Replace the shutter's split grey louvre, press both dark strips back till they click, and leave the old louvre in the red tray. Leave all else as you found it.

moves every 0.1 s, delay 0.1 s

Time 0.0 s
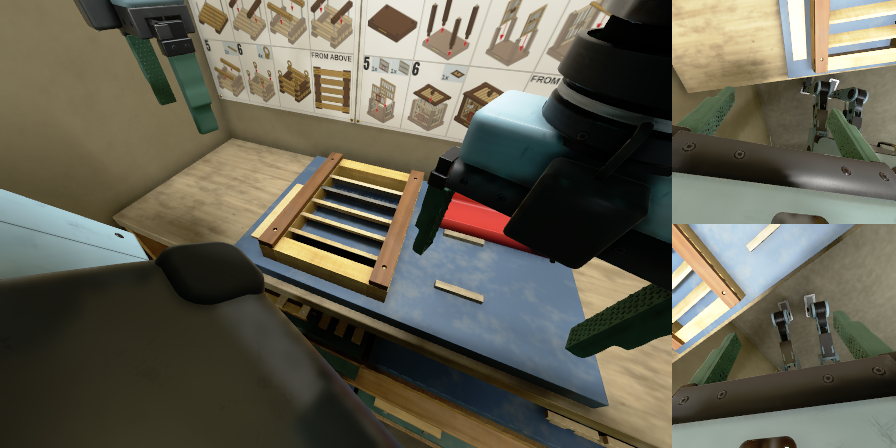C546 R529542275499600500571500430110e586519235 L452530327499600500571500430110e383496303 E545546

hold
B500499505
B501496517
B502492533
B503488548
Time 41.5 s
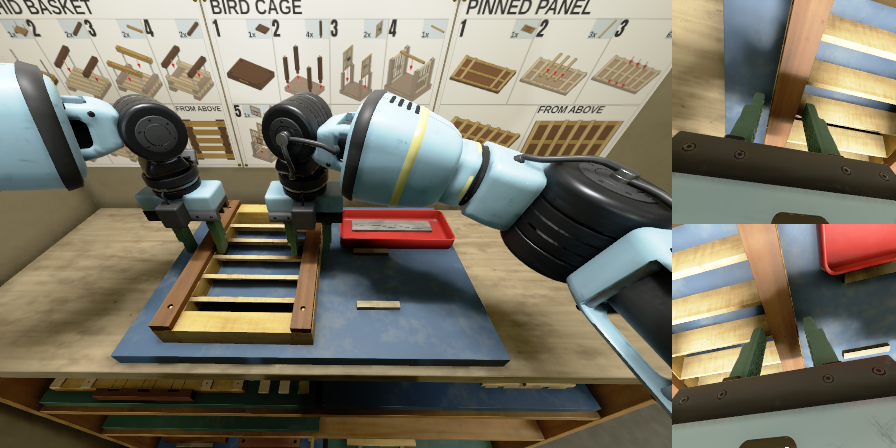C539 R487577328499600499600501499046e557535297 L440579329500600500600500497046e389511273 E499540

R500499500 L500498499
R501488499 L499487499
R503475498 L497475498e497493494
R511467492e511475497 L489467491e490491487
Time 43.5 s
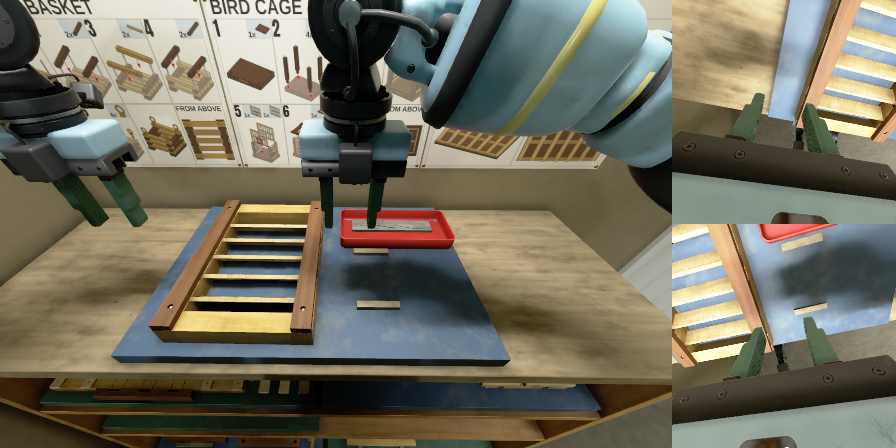C539 R503551315499600499600501499046e575515292 L423552317500600499600500497046e376504256 E499540

done
